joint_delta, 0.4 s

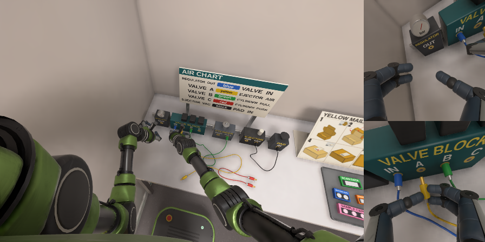R joints -40 18 51 23 -15 104, 579 139 41, 63 -4 -78, -11 -99 -4, 5, tips 0 -9 126, 12 13 132, -12 13 130. L joints 19 -7 97 33 -81 27, 536 299 115, 70 12 -70, -31 -84 -44, 40, tips 0 29 130, 12 -28 130, -12 -28 131. Torso joints 822. Base. Camera 101 19 964, 52 13 -84, 24 -97 0

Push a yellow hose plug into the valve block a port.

R502507487508503490495t500512493i500486491m500489494 L500500500500500500499t500500500i500500500m500500500
